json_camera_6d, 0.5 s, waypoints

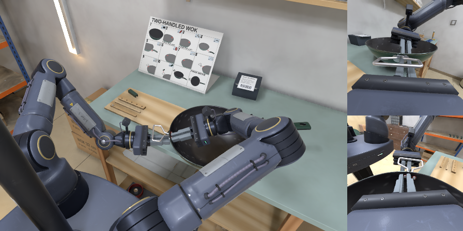R 5 80 899, -94 29 20, -11 -78 62, 8. L -25 92 909, 100 1 3, 1 68 -74, 7. Base. Camera 746, 0 -74 -67
{"right": {"position": [0.005, 0.080, 0.899], "rotation": [-0.331, -0.558, -0.761, -0.110, -0.778, 0.619], "gripper": 0.008}, "left": {"position": [-0.025, 0.092, 0.909], "rotation": [0.028, -0.736, -0.677, 0.012, 0.677, -0.736], "gripper": 0.007}, "base": [0.000, 0.000, 0.000]}

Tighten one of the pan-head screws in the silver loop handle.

{"right": {"position": [0.000, 0.081, 0.900], "rotation": [-0.353, -0.802, -0.481, 0.013, -0.519, 0.855], "gripper": 0.000}, "left": {"position": [-0.021, 0.092, 0.907], "rotation": [0.036, -0.881, -0.471, -0.087, 0.467, -0.880], "gripper": 0.005}, "base": [0.000, 0.000, 0.000]}
